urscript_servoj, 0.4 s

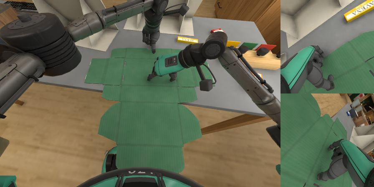R joints 43 44 -34 123 70 -76 -41, 454 -87 16, 22 -1 -98, 3 100 0, 57, tips 15 -2 125, 15 96 125, 6 44 74, -10 41 66, -21 39 60. L joints 98 -1 -85 51 68 -78 51, 631 -65 17, -35 0 -94, -93 2 35, 39, tips 15 -11 112, 15 -87 113, 6 -44 74, -10 -40 66, -21 -39 60. Torso joints 139. Base. Head 0 47. Camera 187 0 394, 46 0 -89, 0 -100 0
servoj([0.7512, 0.7722, -0.5858, 2.1492, 1.2303, -1.3315, -0.7124]) # right
rq_move(104) # right
set_thumb([0.015, -0.002, 0.125]) # right
set_index([0.015, 0.096, 0.125]) # right
set_middle([0.006, 0.044, 0.074]) # right
set_ring([-0.010, 0.041, 0.066]) # right
set_little([-0.021, 0.039, 0.060]) # right
servoj([1.7053, -0.0118, -1.4840, 0.8817, 1.1944, -1.3681, 0.8919]) # left
rq_move(151) # left
set_thumb([0.015, -0.011, 0.112]) # left
set_index([0.015, -0.087, 0.113]) # left
set_middle([0.006, -0.044, 0.074]) # left
set_ring([-0.010, -0.040, 0.066]) # left
set_little([-0.021, -0.039, 0.060]) # left
set_torso([0.139])
set_base([0.000, 0.000, 0.0000])
set_head([0.0011, 0.8188])

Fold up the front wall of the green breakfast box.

servoj([0.7337, 0.7686, -0.5960, 2.1292, 1.2210, -1.3120, -0.7285]) # right
rq_move(144) # right
set_thumb([0.020, 0.017, 0.126]) # right
set_index([0.016, 0.089, 0.126]) # right
set_ring([-0.010, 0.041, 0.065]) # right
set_little([-0.021, 0.039, 0.059]) # right
servoj([1.7110, -0.0086, -1.4768, 0.8918, 1.2024, -1.3883, 0.8932]) # left
rq_move(189) # left
set_index([0.016, -0.080, 0.113]) # left
set_torso([0.137])
set_base([0.000, 0.000, 0.0001])
set_head([0.0029, 0.8180])
